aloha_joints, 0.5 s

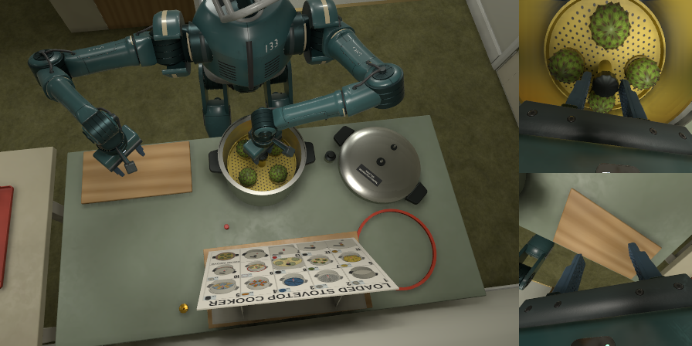R joints 119 78 -99 116 -76 105 -5, 360 -359 1022, 0 0 -100, 70 -72 0, 68. L joints 115 17 -109 114 -72 70 -52, 343 13 932, 0 -1 -100, 60 -80 1, 43. Torso joints 335. Base. Camera 767 -54 1962, -33 5 -94, 12 99 1
[2.013, 0.289, -1.901, 1.997, -1.253, 1.227, -0.914, 0.40, 2.076, 1.358, -1.721, 2.026, -1.325, 1.833, -0.082, 0.62, 0.335, 0.000, 0.000, 0.000]

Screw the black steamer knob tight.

[2.136, 0.236, -2.021, 1.994, -1.148, 1.106, 0.202, 0.40, 2.076, 1.359, -1.721, 2.027, -1.325, 1.833, -0.082, 0.62, 0.335, 0.000, 0.000, 0.000]
